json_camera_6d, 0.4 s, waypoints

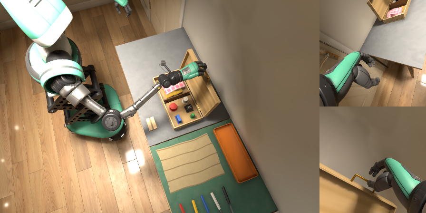R 220 -196 1093, 71 -2 70, 60 -50 -62, 18, tips 15 30 124, 24 63 125, 6 63 125, -10 40 66, -21 39 60. L -245 -631 1392, 0 38 93, -94 -31 13, 44, tips 15 -17 124, 24 -76 125, 7 -76 125, -10 -40 66, -22 -39 60. Base. Camera 1230, 0 -38 -93
{"right": {"position": [0.220, -0.196, 1.093], "rotation": [-0.366, -0.863, 0.348, 0.597, -0.505, -0.624], "gripper": 0.018, "thumb": [0.015, 0.030, 0.124], "index": [0.024, 0.063, 0.125], "middle": [0.006, 0.063, 0.125], "ring": [-0.010, 0.040, 0.066], "little": [-0.021, 0.039, 0.060]}, "left": {"position": [-0.245, -0.631, 1.392], "rotation": [-0.336, 0.873, -0.354, -0.942, -0.310, 0.127], "gripper": 0.044, "thumb": [0.015, -0.017, 0.124], "index": [0.024, -0.076, 0.125], "middle": [0.007, -0.076, 0.125], "ring": [-0.010, -0.040, 0.066], "little": [-0.022, -0.039, 0.060]}, "base": [0.000, 0.000, 0.000]}

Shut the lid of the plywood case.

{"right": {"position": [0.237, -0.198, 1.111], "rotation": [-0.366, -0.862, 0.350, 0.597, -0.506, -0.623], "gripper": 0.012, "thumb": [0.015, 0.035, 0.124], "index": [0.024, 0.061, 0.125], "middle": [0.006, 0.060, 0.125], "ring": [-0.010, 0.040, 0.066], "little": [-0.021, 0.039, 0.060]}, "left": {"position": [-0.244, -0.631, 1.393], "rotation": [-0.335, 0.873, -0.355, -0.942, -0.310, 0.127], "gripper": 0.044, "thumb": [0.015, -0.017, 0.124], "index": [0.024, -0.076, 0.125], "middle": [0.006, -0.076, 0.125], "ring": [-0.010, -0.040, 0.066], "little": [-0.021, -0.039, 0.060]}, "base": [0.000, 0.000, 0.000]}
